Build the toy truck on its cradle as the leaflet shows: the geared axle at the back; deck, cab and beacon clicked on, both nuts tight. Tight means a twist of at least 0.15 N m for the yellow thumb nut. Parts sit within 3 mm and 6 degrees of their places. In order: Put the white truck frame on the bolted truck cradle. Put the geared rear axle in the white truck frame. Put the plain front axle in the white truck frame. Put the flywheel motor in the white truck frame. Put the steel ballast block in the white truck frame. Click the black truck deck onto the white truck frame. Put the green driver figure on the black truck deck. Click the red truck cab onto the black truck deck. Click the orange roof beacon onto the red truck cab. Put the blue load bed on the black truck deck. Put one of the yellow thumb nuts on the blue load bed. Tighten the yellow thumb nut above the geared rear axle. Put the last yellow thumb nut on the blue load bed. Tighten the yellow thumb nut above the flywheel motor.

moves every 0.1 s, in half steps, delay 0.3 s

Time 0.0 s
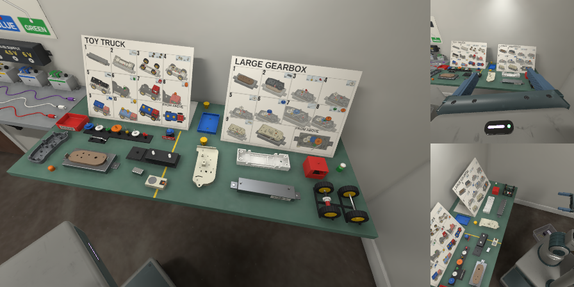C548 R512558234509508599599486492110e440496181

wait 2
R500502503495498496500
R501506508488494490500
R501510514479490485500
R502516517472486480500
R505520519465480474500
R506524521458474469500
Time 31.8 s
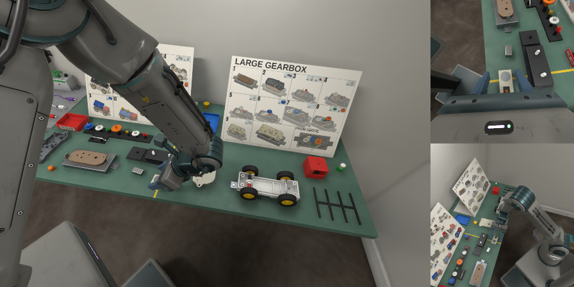C548 R460630328433573515521500598057e457511303

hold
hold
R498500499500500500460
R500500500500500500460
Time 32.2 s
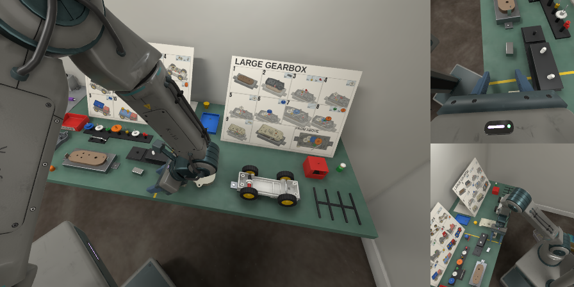C548 R458635328433573514521500598057e457514306

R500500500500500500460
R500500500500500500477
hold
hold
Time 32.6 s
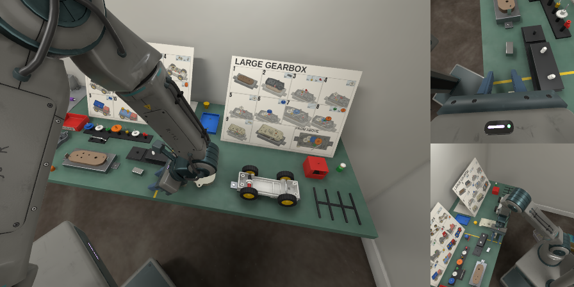C548 R458635328433573514521500598024e457514306

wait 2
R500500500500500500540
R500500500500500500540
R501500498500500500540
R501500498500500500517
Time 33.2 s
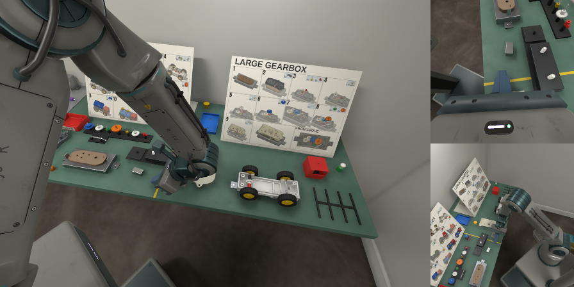C548 R458635328433573514521500598000e457514306

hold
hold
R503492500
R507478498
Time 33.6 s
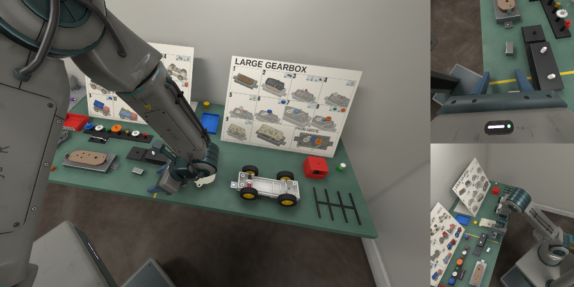C548 R458635328433573514521500598056e457514306

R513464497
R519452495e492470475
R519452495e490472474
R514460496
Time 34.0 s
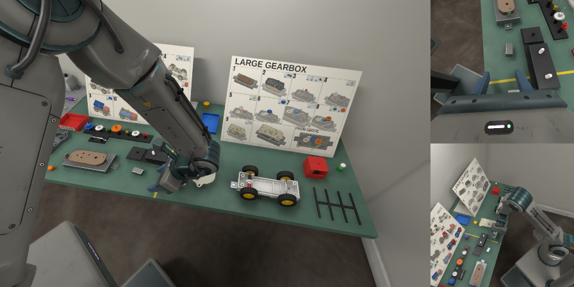C548 R459631328433573514521500598056e457511303

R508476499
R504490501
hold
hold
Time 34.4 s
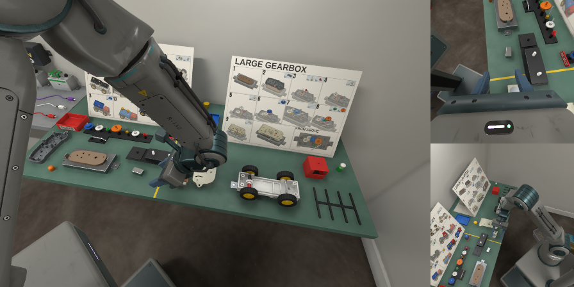C548 R462622327433573514521500598056e456507298

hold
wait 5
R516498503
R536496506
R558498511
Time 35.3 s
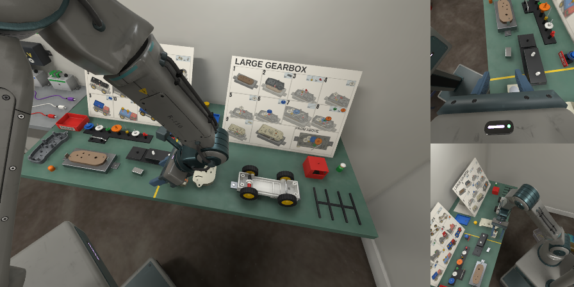C548 R463622327433573514521500598056e456507298

R570500513502500501500
R561502511
R541504507
R517502504
